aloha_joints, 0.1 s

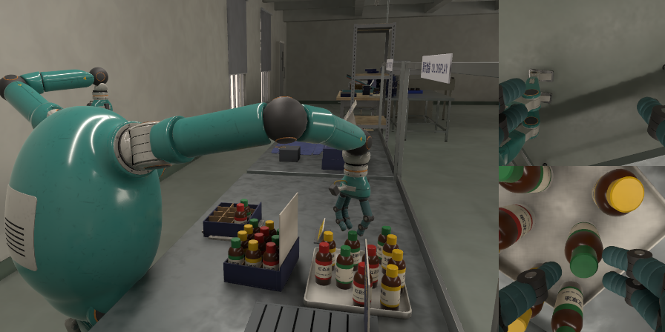R joints 88 95 -98 82 108 -72 -71, 420 -554 127, -1 -1 -100, 29 96 -1, 32, tips 0 -25 145, 12 24 147, -12 24 147. L joints 83 119 -65 113 -67 94 21, 296 483 287, -1 0 -100, 100 9 -1, 90, tips 0 54 146, 12 -53 147, -12 -53 147. Torso joints 484. Base. Camera -538 -1036 558, 72 65 -24, 66 -75 -2
[1.442, 2.073, -1.137, 1.964, -1.162, 1.645, 0.372, 0.71, 0.000, 0.054, 0.146, 0.012, -0.053, 0.147, -0.012, -0.053, 0.147, 1.538, 1.652, -1.709, 1.439, 1.877, -1.260, -1.243, 0.26, 0.000, -0.025, 0.145, 0.012, 0.024, 0.147, -0.012, 0.024, 0.147, 0.484, 0.000, 0.000, 0.000]

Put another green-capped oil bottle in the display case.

[1.442, 2.073, -1.137, 1.964, -1.162, 1.645, 0.372, 0.71, 0.000, 0.054, 0.146, 0.012, -0.053, 0.147, -0.012, -0.053, 0.147, 1.512, 1.638, -1.712, 1.433, 1.877, -1.228, -1.244, 0.26, 0.000, -0.026, 0.145, 0.012, 0.025, 0.147, -0.012, 0.025, 0.146, 0.484, 0.000, 0.000, 0.000]
